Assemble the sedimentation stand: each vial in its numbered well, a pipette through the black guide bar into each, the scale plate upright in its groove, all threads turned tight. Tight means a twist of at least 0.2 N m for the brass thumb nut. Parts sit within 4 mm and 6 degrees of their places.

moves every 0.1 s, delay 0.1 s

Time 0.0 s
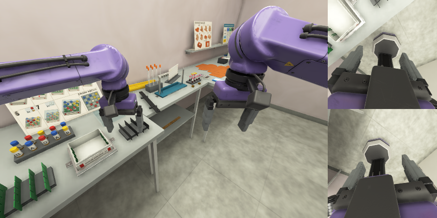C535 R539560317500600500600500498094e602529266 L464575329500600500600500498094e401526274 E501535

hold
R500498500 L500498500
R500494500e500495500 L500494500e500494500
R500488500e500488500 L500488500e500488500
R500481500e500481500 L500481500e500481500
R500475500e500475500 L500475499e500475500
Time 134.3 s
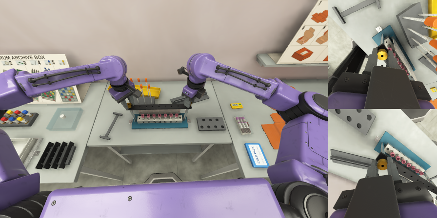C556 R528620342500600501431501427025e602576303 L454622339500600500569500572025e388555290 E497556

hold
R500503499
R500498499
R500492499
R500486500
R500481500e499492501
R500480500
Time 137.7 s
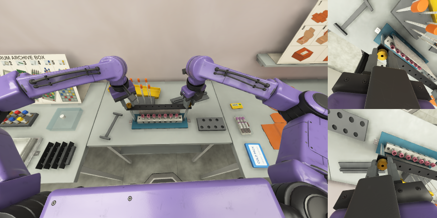C556 R528622341500600500407500464025e602573303 L454622339500600500594500533025e387559290 E497556

R500500500500573500500 L501501500500578499500
R500500500500573500500e500484499 L501501500500578499500e498521502
R500500500500573500500 L501501500500578499500
R500500500500573500500 L501501500500579499500e499522502
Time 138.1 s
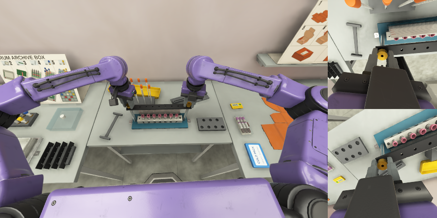C556 R528622341500600500405500530025e602569303 L454622339500600500593500464025e386564291 E497556

R500500500500574500500e499481498 L501501500500579500500
R500500500500574500500 L501501500500579500500
R501500500500574500500e498483498 L501501500499578499500e500521501
R501500500500574500500 L501501500499578499500
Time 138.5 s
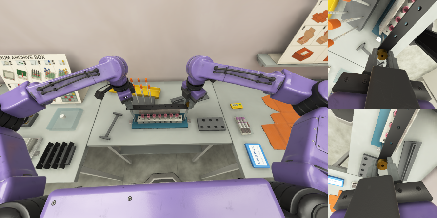C556 R528622341500600500462500593025e602562302 L454622339500600500527500404025e386571291 E497556

R501500500500574500500e498484498 L501501500499579499500e501521501
R501500500500573500500 L501501500500579500500
R501500500500573500500 L501501500500579500500e501522500
R501500499500573500500 L501501500500579500500
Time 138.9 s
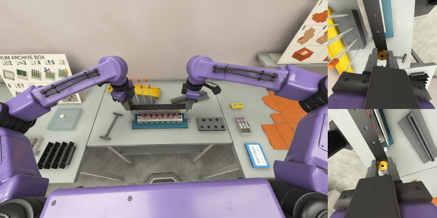C556 R528623341500600500538500592025e601556301 L454622339500600500448500415025e386577291 E497556

R501500499500574500500e496481496 L501501500500579500500e504523501
R501500499500574500500 L501501500500579500500
R501500499500574500500e494481496 L501501500500578500500e505524501
R500500499500574500500 L501501500499578500500
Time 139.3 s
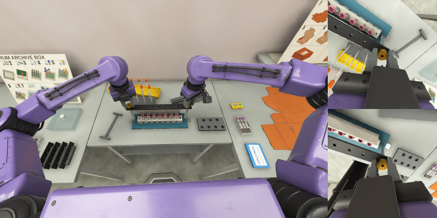C556 R528622341500600500592500539025e599550300 L454622339500600500402500481025e387583292 E497556

R500500499500574500500e492480496 L501501500499578500500e507525500
R500500499500573500500 L501501500499579499500
R500500499500573500500e490479495 L501501500500579499500e506518499
R500500499500570500500 L501501500500575499500
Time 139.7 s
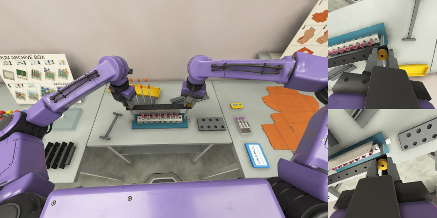C556 R528622341500600500593500463025e596543299 L454622339499600500419500559025e389589292 E497556

R500500499500552500500 L501501500500556499500
R500500499500531500500
L501501500500515499500
hold
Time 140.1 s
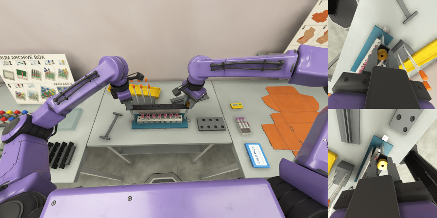C556 R528622341500600500561500421025e594539298 L454622339500600500463500593025e390592292 E497556

hold
hold
L500500500500500500500
hold
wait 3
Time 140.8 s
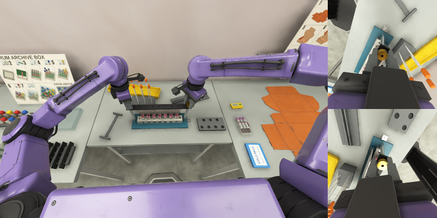C556 R528622341500600500559500419025e594539298 L454622339500600500466500594025e390592292 E497556

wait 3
R500500499500498500512 L500500500500498500512
R500500499500487500500 L500500500500488500500
R500500499500473500500 L501501500500474500500
R500500500500454500500e508516504 L501501500500455500500e496487500
R500500500500439500500 L501500500500439500500
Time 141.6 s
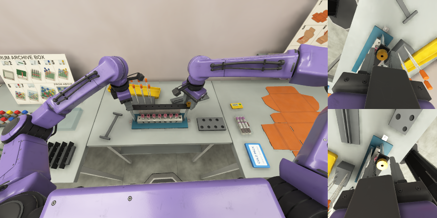C556 R528622341500600500570500429037e595540298 L454622339500600500452500588037e389590292 E497556

R500500501500429500500e512525506 L500500500500429500500e494481499
R500500500500424500500 L500500500500424500500
R500500500500422500500e511525505 L500500500500422500500e494480500
R500500500500422500500 L500500500500421500500
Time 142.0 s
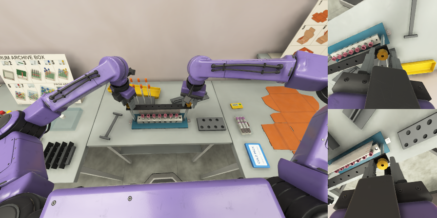C556 R528623341500600500600500495037e598548300 L454622339500600500406500534037e387583292 E497556

R500500500500422500500e508524504 L499499500500421500500e496480499
R500500501501422500500 L499499500500421500500
R500500500500421500500e507523503 L500499499500422500500e497481499
R500500500500421500500 L500500499500422501500
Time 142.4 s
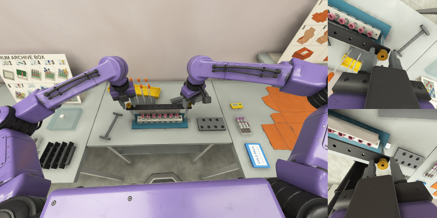C556 R528622341500600500571500570037e600554301 L454622339500600500412500452037e386577291 E497556

R500500500500421500500e505522503 L500500499500422501500e499482499
R500500500500422500500 L500500500500421501500
R501500500500422500500e504521502 L500500500500421500500e499483499
R500500500501421500500 L500500500500421500500
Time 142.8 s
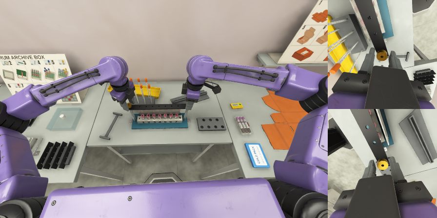C556 R528622341500600500496500600037e601561302 L454622339500600500476500403037e386571291 E497556

R500500500501421500500e503521502 L500500500500421500500e500483498
R500500500501421500500 L500500500500421500500
R500501500500422500500e501521502 L500500500500421500500e501481498
R500500500500422500500 L500499500500422500500e501483498
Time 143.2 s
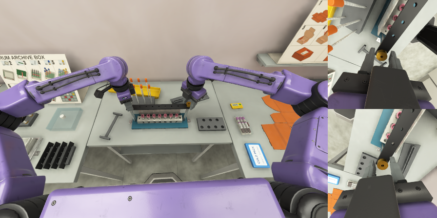C556 R528622341500600500423500564037e602567302 L454622339500600500556500417037e386565291 E497556

R500500500500421500500 L500499500500422501500
R500500500500421500500e500520501 L500499500500422501500e503480498
R500500500501421500500 L500500500500421500500
R500500500500421500500e499521501 L500500500500421500500e504481498
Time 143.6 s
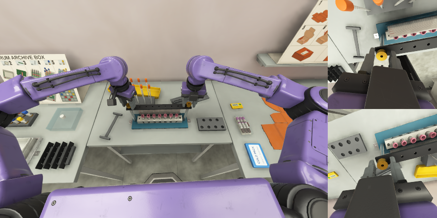C556 R528622341500600500401500486037e602573303 L454622339500600500599500485037e387559290 E497556

R500500500500421500500 L500500500500421500500
R500500499500425500500e498520501 L499500500500425500500e504481497
R500500500500445500500 L499500500500444500500
R500500499500467500500
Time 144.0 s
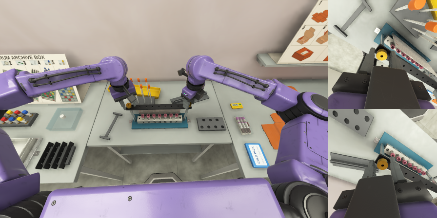C556 R528622341500600500442500418037e602578303 L454622339500600500578500562037e388553289 E497556

R500500500
hold
hold
hold
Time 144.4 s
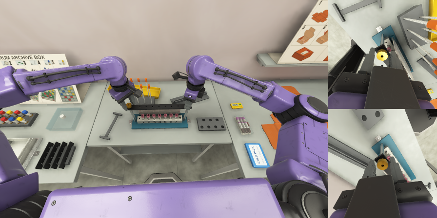C556 R528622341500600500460500409037e601579303 L454622339500600500565500576037e389552289 E497556

R500500500500512500480 L500499500500512500480
R500500500500526500500 L500499500500525500500e497509501
R500500500501545500500 L500500500500543500500
R500500500500558500500e502487499 L500500500500557500500e495518502
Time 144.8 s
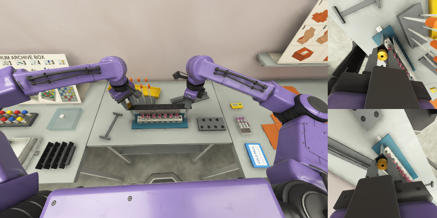C556 R528623341500600500447500415025e602577303 L454622339500600500575500566025e388554290 E497556

R500500500500567500500 L501500500500567500500
R500500500500572500500e501484499 L501500500500571500500e495520502
R500500500500574500500 L501500500500573500500
R500500500500574500500e501483499 L501500500500573499500e497519502
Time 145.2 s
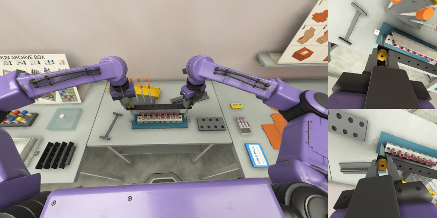C556 R528623341500600500405500469025e602572303 L454622339500600500600500504025e387559290 E497556

R500500500500574500500 L501500500500574499500
R500500500500574500500e500483499 L501500500500574499500e497521501
R500500500500574500500 L501500500500574499500
R500500500500574500500e499483498 L501500500500573499500e499520503
